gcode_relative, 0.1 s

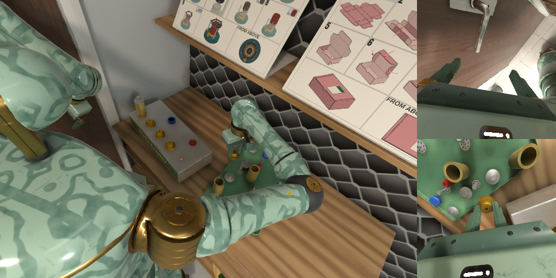R 486 -291 118, 0 -1 -100, -71 70 0, 26. L 310 251 283, 2 67 -74, -25 -71 -65, 110. Base. Camera -32 -308 772, 63 15 -76, 32 -94 8

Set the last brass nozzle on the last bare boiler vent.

T1 G91 G1 X-7.4 Y16.0 Z5.9 A0.5 B-0.1 C9.7 S0.4
